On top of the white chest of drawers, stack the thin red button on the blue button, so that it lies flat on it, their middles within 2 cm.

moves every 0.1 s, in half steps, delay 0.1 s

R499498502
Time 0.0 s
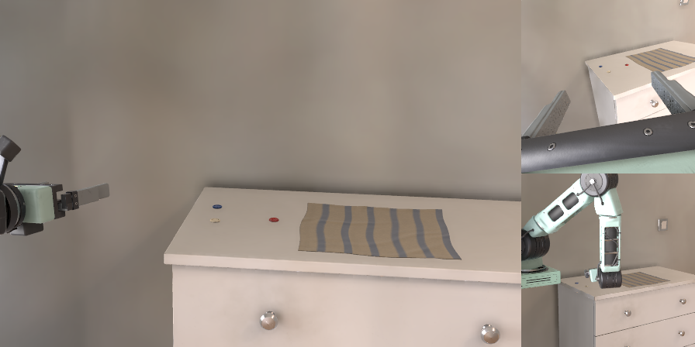C515 R432578517548507588587487453110e390489463

R507496510497502503500
R521494523493506506500
R538490539491508511500
R551486550488512516500
R561484562483514519500
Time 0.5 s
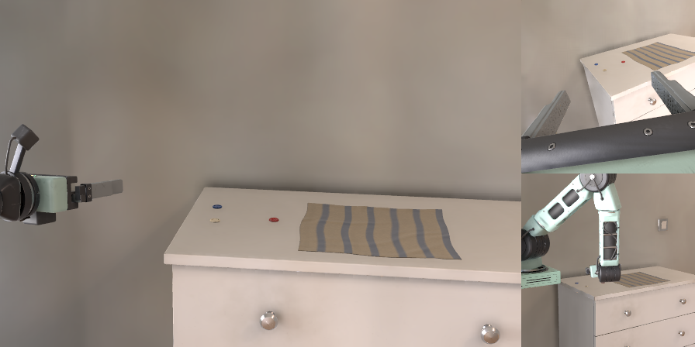C515 R438576522551514585586490450110e392485468

R570484572481516522500
R576486576479518522500
R579488580479518522500
R571490584479518522500
R567490589479518522500
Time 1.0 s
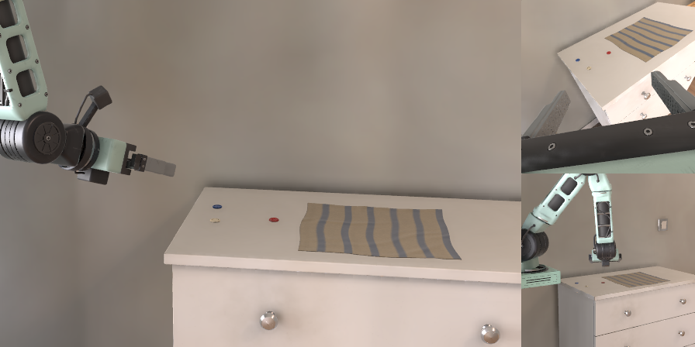C515 R457573541557538573579497439110e399470490

R560492593479518522500
R557494592479518522500
R558496594480518524500
R558498594480520524500
R560502593478520525500
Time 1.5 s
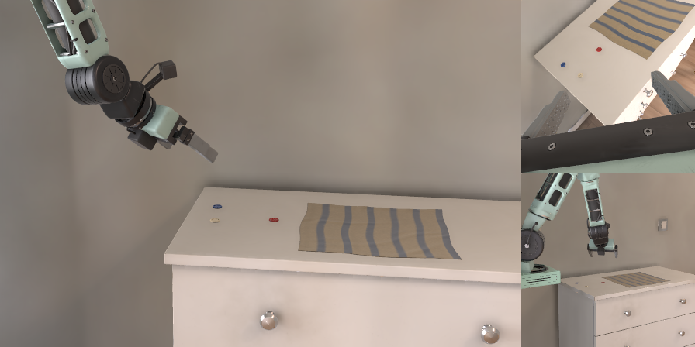C515 R474572564556562555569502428110e401462515

R560506593478518525500
R560510589477518523500
R562514588479518522500
R564520586484514517500
R565528582489510511500
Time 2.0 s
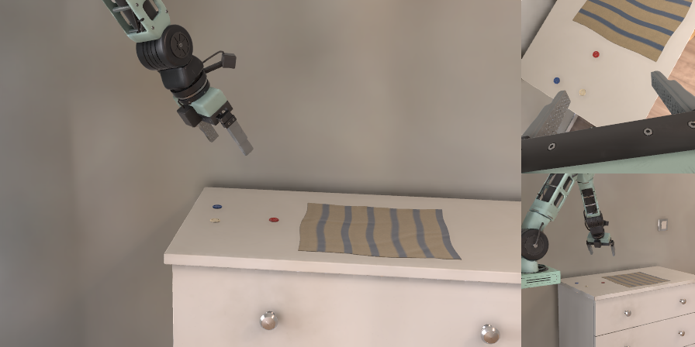C515 R490575587547582533556501417110e411465534

R564534580493506506500
R565542577
R560548564
R550548550
R539540535
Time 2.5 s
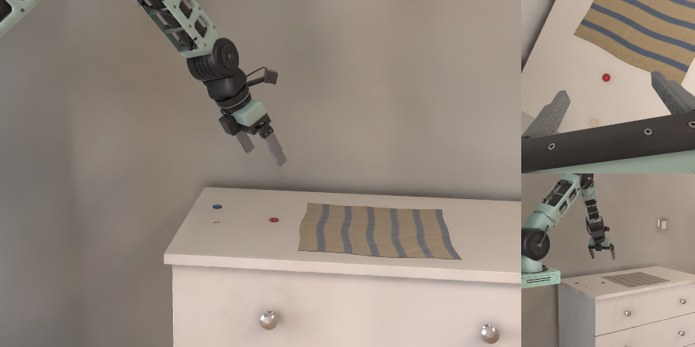C515 R507586607544585528553500415110e428480549

R527532523
R516520512
hold
hold
R498498499
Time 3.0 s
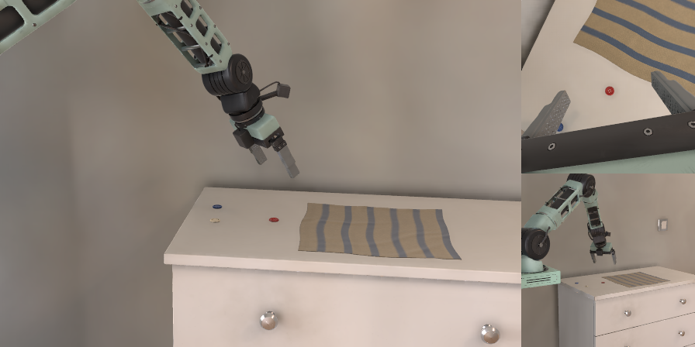C515 R512592611545585528553500415110e434488555

hold
hold
R496496499
hold
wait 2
R497516505500500500460
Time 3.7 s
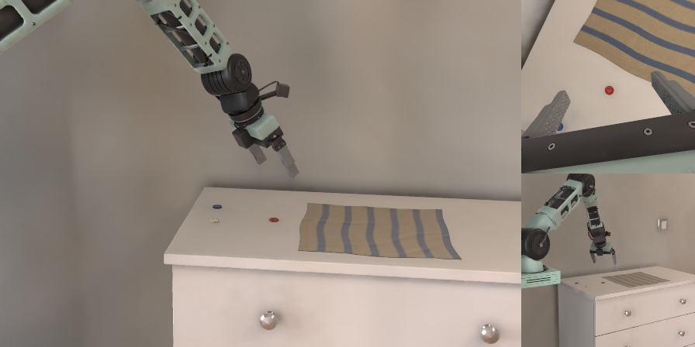C515 R512592611545585528553500415110e434488554

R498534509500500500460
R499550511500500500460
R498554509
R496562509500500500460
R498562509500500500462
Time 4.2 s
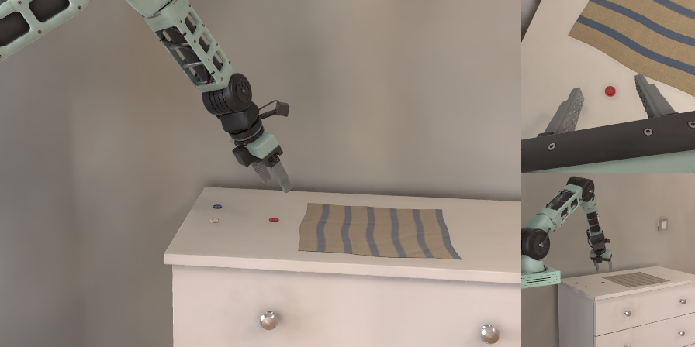C515 R512603613545585528553500415055e436493559

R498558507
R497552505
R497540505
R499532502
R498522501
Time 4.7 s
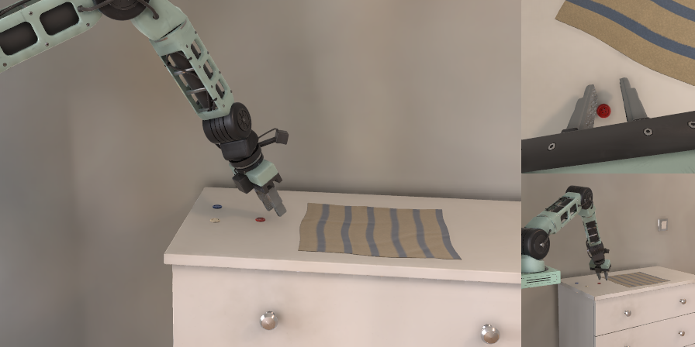C515 R512617614544585528553500415032e439502567

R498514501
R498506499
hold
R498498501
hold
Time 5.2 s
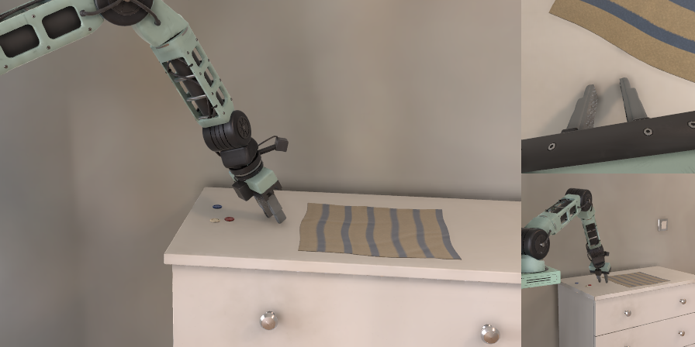C515 R512620614545585528553500415032e440505569

R496496501499500498504
R492484500
R483470499500500500508
R467462495
R446464494500500500505
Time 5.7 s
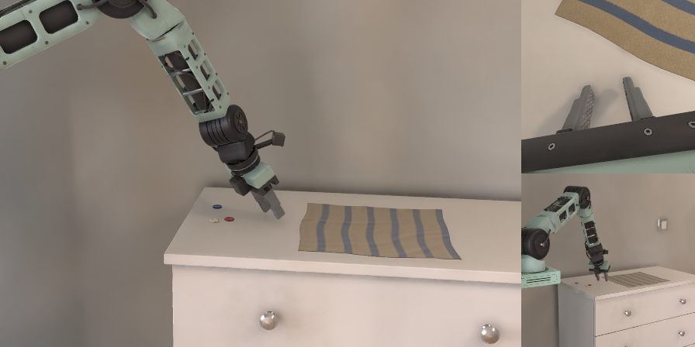C515 R510617614545585528553500415040e438502569

R426472496
R419482494
R423490493
R434498494
R451504495
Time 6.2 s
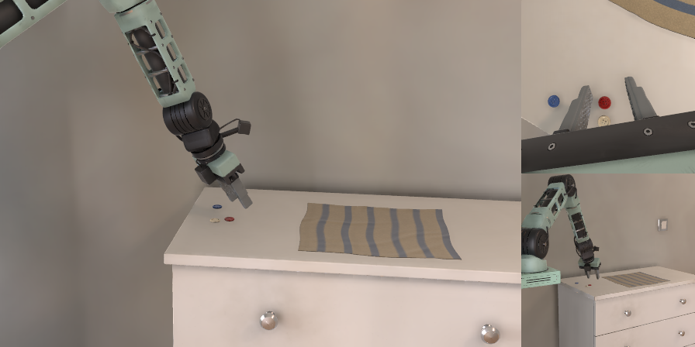C515 R492612613545585528553500415045e424490578

R466508497
R481506499
hold
hold
hold
R506512507500502500487e500516516
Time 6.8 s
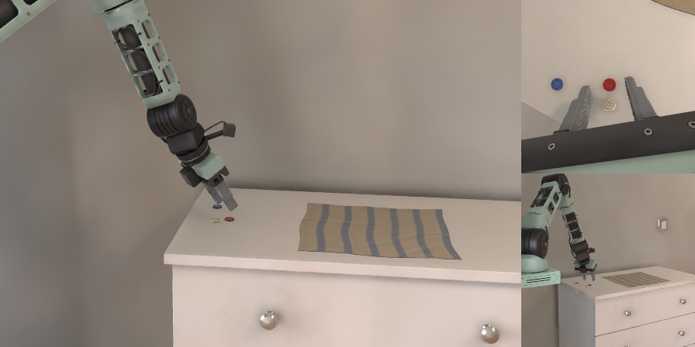C515 R486613612545585528553500415045e419489584

R514524513e505528526
R512530513e509532524
R506526507e507526517
R501520504e504520513
R500514500e503514510
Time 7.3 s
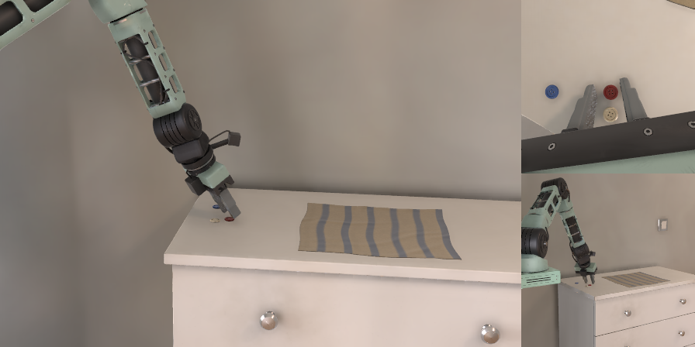C515 R488619614545585528552500415032e421496589

Re502506506
hold
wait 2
R498502501500500500497
hold
hold
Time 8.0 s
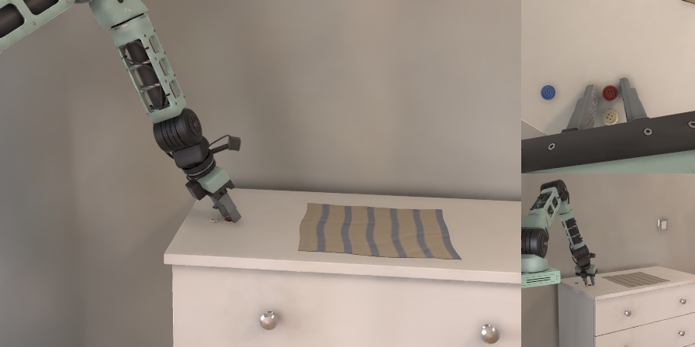C515 R489620614545585528552500415032e421496590

hold
hold
R498502501500500500497
hold
R498502501500500500497
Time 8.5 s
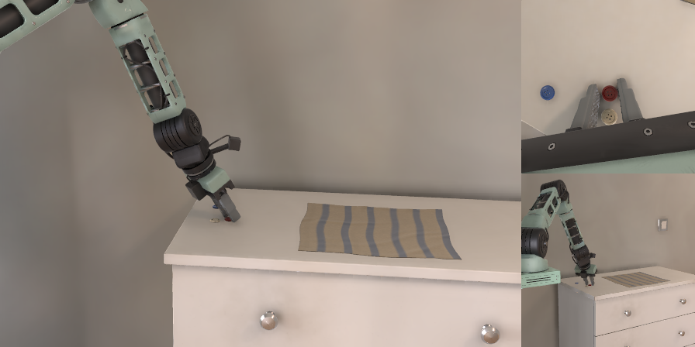C515 R489620614546585528552500415026e421496590

hold
R498502501501500502497
hold
R498502501500500500497
R497492503498498501500
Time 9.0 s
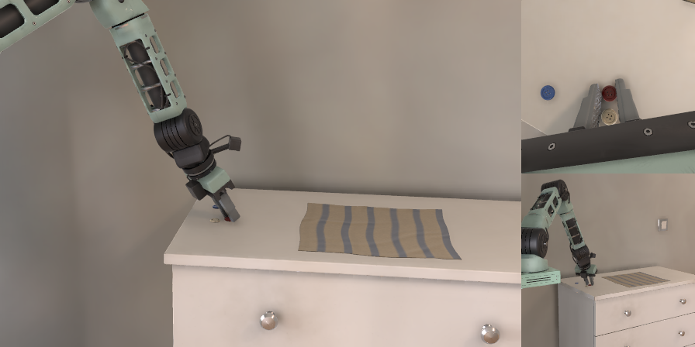C515 R489620614545585528552500415021e421496589

R497476503
R491462513500498500496
R481458530499496502508
R472468547
R470484554499496502500
